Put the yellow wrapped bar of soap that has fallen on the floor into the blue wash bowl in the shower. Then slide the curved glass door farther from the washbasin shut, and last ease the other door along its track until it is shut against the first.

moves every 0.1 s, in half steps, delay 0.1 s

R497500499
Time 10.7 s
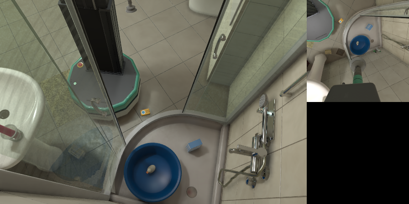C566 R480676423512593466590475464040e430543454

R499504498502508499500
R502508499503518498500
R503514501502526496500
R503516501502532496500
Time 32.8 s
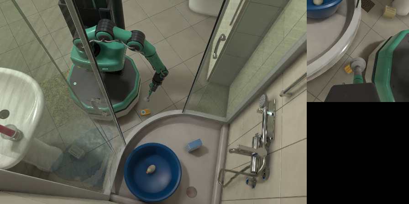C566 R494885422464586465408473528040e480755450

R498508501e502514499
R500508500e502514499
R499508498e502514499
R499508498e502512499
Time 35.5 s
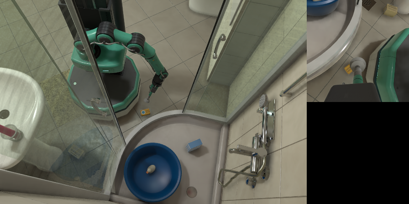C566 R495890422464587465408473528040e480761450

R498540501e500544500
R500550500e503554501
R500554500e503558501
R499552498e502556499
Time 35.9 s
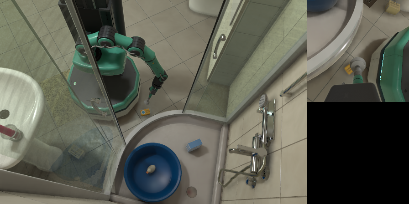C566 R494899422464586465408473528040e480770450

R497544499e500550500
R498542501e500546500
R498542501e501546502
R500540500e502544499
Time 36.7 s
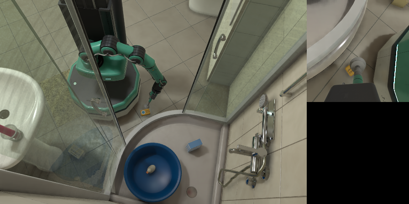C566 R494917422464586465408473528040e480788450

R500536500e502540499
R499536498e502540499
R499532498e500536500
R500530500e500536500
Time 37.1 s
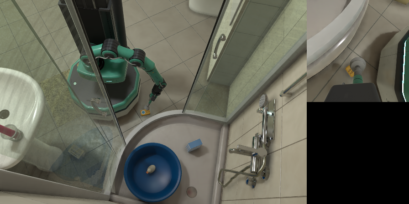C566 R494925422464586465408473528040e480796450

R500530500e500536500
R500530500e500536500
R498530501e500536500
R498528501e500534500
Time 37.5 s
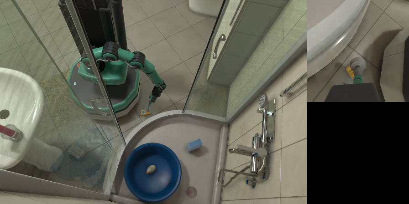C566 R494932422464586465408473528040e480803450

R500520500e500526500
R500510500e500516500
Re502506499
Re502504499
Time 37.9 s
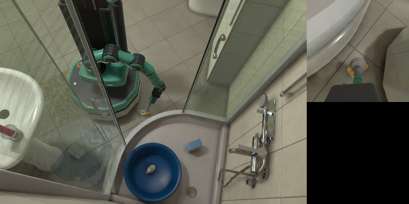C566 R494936422464586465408473528040e479807450

hold
Re500506500
hold
hold
R493514504507500493460
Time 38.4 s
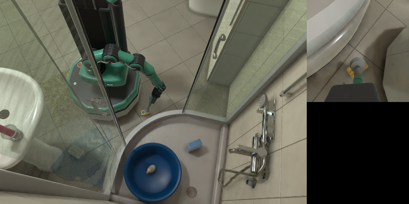C566 R494936422464586465408473528040e479807450

R488528510515500483500
R484542512521500477500
R485550514521500477500
R488554510515500483500
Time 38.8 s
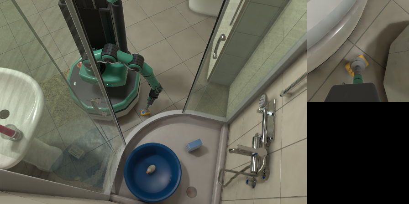C566 R492941423473592474406479526000e477806447

R494552506508500490500
R497542502
R497530499
R498520497
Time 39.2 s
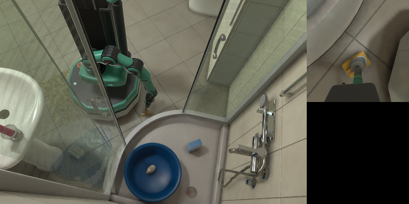C566 R490952425480596481404485525000e477812444

R498518497
R498512497
R499502498
R496484500
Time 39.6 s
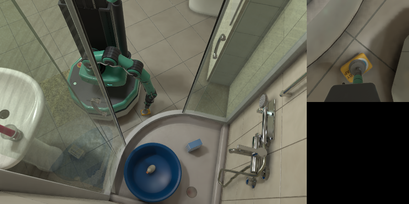C566 R490955424481596481404486525000e476814443

R499460498498500504500
R498434497494500506500
R495420496490500511500
R494414494487500513500
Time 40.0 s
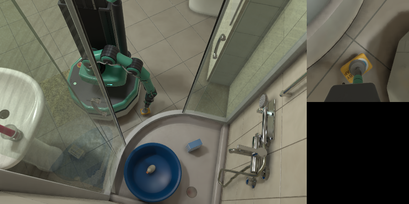C566 R490948424480596480404485525000e476808443

R492426495488500515500
R496454498492500510500
R497484499
hold
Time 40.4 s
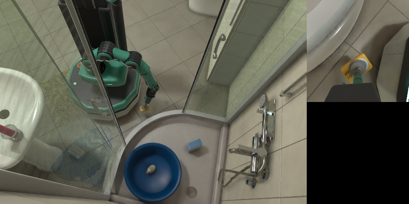C566 R489933423473593474405480526000e475797446

hold
R502500499497500502500
hold
R504482495497498502500
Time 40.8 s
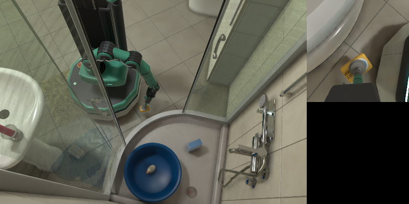C566 R489933423472592473406479526000e475797446

R510452486497498502500
R519422478494498502500
R522406472492496503500
R520400464489494502500
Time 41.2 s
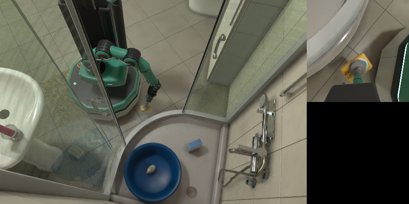C566 R492921420473592470405480525000e473790446

R518398458489494502500
R511402450490492499500
R505406440488488496500
R493420429487484494500e443448491
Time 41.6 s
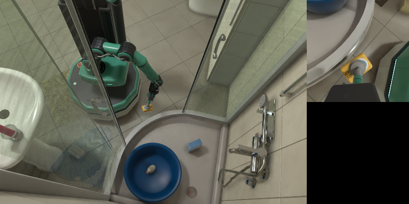C566 R495900410477590463404483520000e467776445

R480438416485480491500e438458484
R473456404486478490500e443466477
R478466393487476491500e452474469
R481480391491476496500e465490463
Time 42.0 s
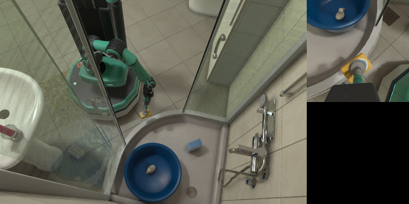C566 R492887392490588454400492506000e454765441

R487484390493478497500e473498458
R492488389493480497500e480502453
R496494389494480499500
R498498388497480502500
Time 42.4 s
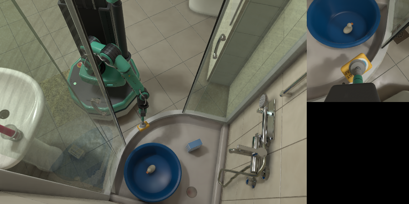C566 R490884369501587451401495490000e447763432

R498502388499482506500
R498506388500482507500
R500514391502484511500
R500518391504484514500
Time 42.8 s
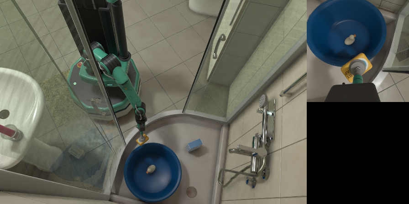C566 R490886345504588453403492477000e448768418

R499526390506484520500
R500528398506486520500
R500530417506488520500
R499520446504492514500
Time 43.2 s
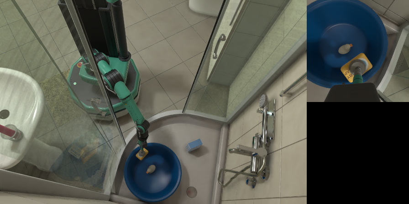C566 R490891323496591458408481466000e451781404

R498512475
hold
hold
hold
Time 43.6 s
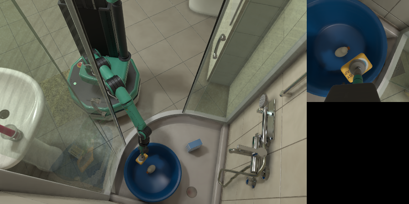C566 R490893318493591460410477464000e453790399

R500500500497500499500
R499516498
R498546494
R496578490
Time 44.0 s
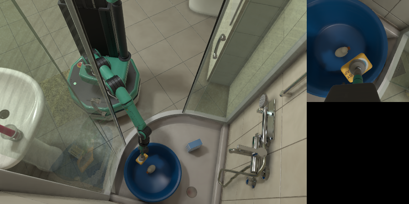C566 R490895318493591460410477464000e453790399

R497592488
R498594489
R498592489
R498588489
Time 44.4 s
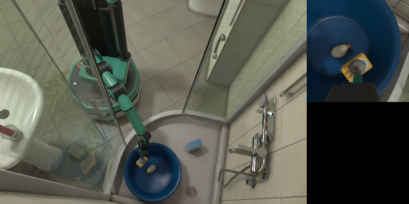C566 R490914316493591460410477464000e455805396

R497580492
R498566497
R501548497
R501536497
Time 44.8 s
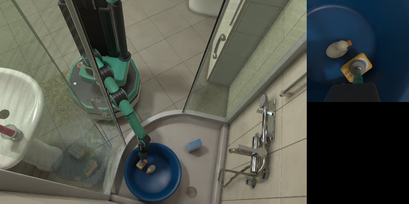C566 R489930315493591460410477464000e455821395

R501526497
R499518498499498498530
R500510500
hold
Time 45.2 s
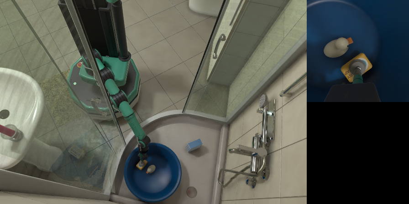C566 R489935315494591460410478463000e454827395

hold
hold
hold
hold
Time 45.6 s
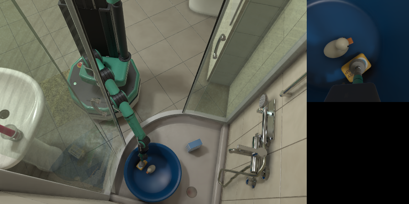C566 R489935315494591459410478463040e454827395

hold
R498480501
R499460503501498502500
R499438503499496503500
R495428508499494503500
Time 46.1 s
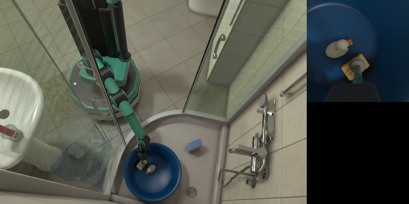C566 R489930315494591460410477462040e454822395

R494414509500492504500
R494408513503490505500
R496404519502488506500
R495404527502486506500
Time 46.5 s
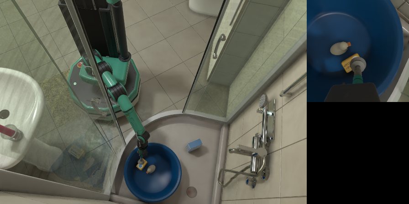C566 R488912318494591459414475456040e454804396

R503408538503482508500
R511414552501482509500
R518424567500482507500
R524438575500482507500
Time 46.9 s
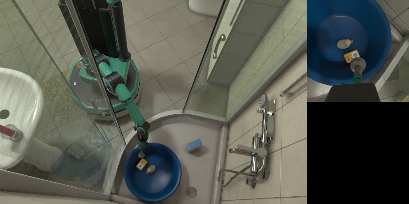C566 R490893327495591458422471445040e452784403

R531452582500482507500
R534462587500482507500
R532470581499484506500
R526476568500486504500
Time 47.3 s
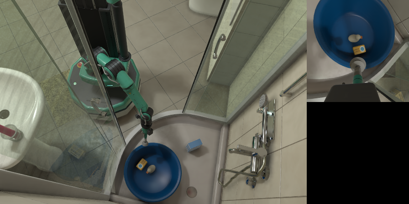C566 R496883344496590457431466436040e453771414

R516486540
R504496514500498500500
R498500501500500500500
hold
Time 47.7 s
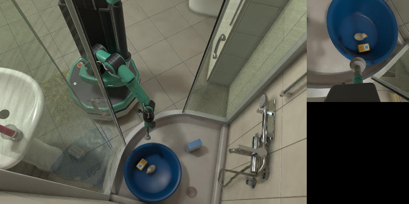C566 R498881352497590456435465433040e453767420

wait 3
R501498502
hold
hold
R500500500
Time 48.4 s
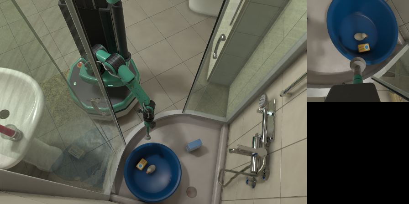C566 R499881351497590457435465433040e453767420

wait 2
R498496501
R498488501e505490497
R500476500
R500464500e503468498
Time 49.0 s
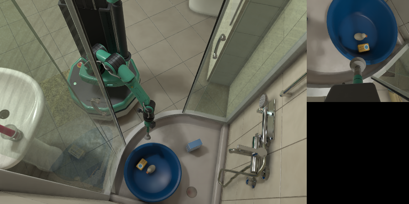C566 R499879351497590457435465433040e453766420

R498458501e503460498
R500444500e503450501
R498448501e503454501
R498448501e503454501
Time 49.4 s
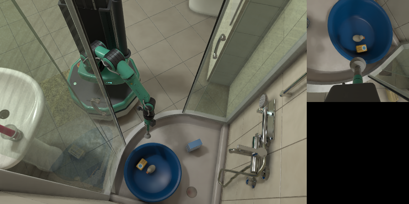C566 R499869351497590456435465433040e453757420

R498452501e504456500
R498454501e504458500
R498456501e504460500
R500454500e504460500
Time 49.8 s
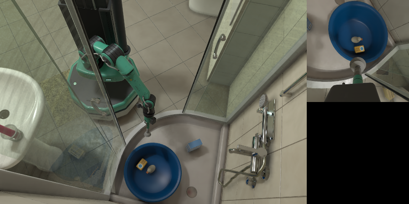C566 R499859351497590456435465433040e453747420

R500454500e504460500
R498456501e504460500
R498458501e504460500
R498456501e504460500
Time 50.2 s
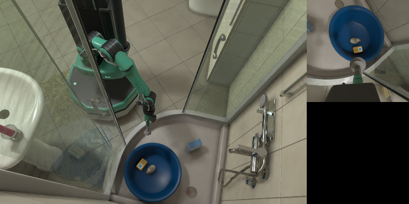C566 R499850351497590456435465433040e453738420

R499458503e504462500
R499458503e504462500
R498456501e504462500
R500458500e503462498
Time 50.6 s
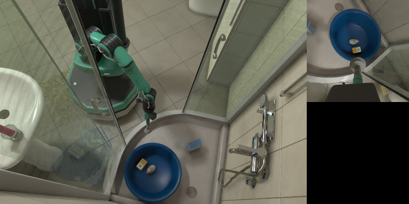C566 R499841352497590456435465433040e453728420

R500460500e505464497
R498470501e508468495
R498482501
hold
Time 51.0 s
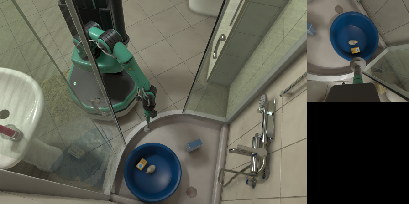C566 R499834351497590457435465432040e454720420

hold
hold
hold
hold
R498496501
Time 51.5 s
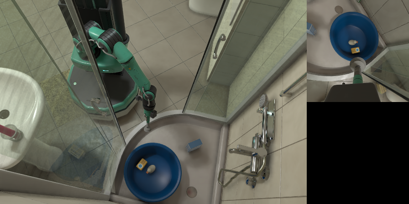C566 R499833351497590457435465432040e454719420

R498492501e504498500
R498488501e503492498
R498482501e505486497
R498474501e504480500
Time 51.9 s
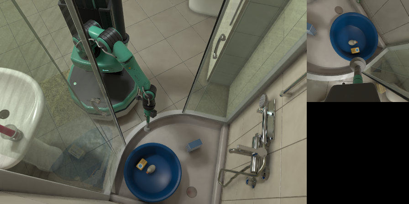C566 R499832351497590457435465433040e453718420

R500468500e504472500
R500460500e504466500
R498456501e503462501
R498450501e501458502
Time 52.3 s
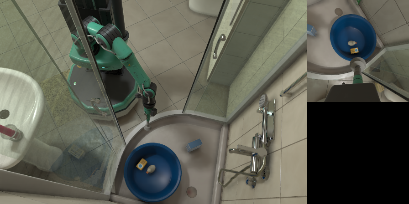C566 R499824351497590456435465433040e454712420

R498450501e501458502
R498452501e503462501
R499460503e504464500
R499460503e504464500
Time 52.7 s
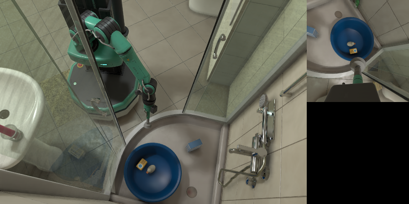C566 R499814351497590456435465433040e453702420

R498458501e504464500
R498458501e503464498
R498458501e503464498
R498460501e504464500
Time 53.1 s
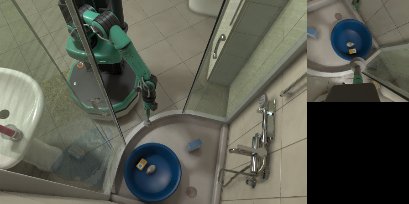C566 R499806351497590457435465433040e453693420

R498462501e504466500
R498462501e504466500
R498460501e504466500
R498460501e504466500
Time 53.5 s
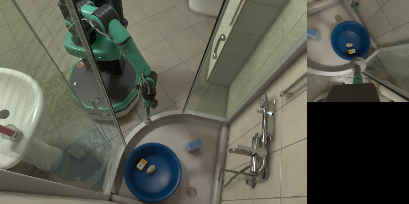C566 R499797351497590456435465433040e453685420

R498462501e506468498
R498462501e506468498
R498460501e504466500
R498458501e504464500
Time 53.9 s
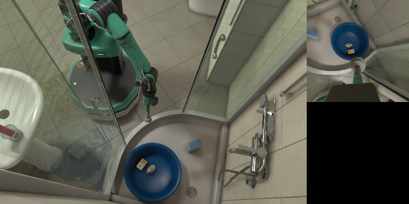C566 R499789351497590457435465433040e453677420

R498460501e504466500
R498462501e506468498
R499462503e506468498
R499460503e504466500
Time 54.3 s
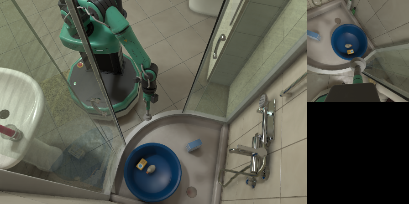C566 R499781351497590457435465433040e453669420

R498462501e506468498
R498462501e505468497
R498460501e506466498
R498460501e504466500
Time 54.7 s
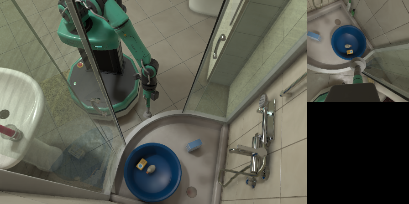C566 R499773351497590457435465433040e453661420

R498462501e504468500
R498462501e504468500
R498460501e504468500
R498466501e506470498
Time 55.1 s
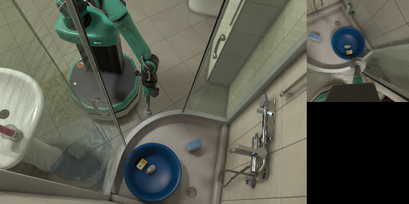C566 R499765351497590456435465433040e453653420

R498464501e506468498
R498460501e504466500
R498460501e504466500
R498462504e504468500
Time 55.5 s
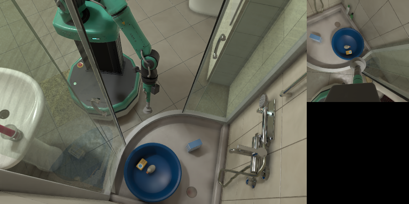C566 R499757351497590456435465433040e453645420

R498464504e504470500
R498462501e504470500
R498464501e506470498
R498464501e506470498
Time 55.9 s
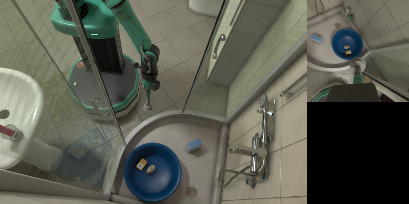C566 R499749351497590456435465433040e453637420

R498466501e506470498
R498462501e506468498
R497462502e506468498
R497464502e506470498
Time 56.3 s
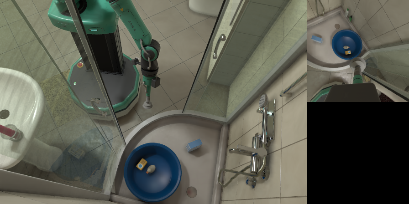C566 R499742351497590457435465433040e453629420

R499470503e508474497
R499478503e510480496
R498486501e508488497
hold
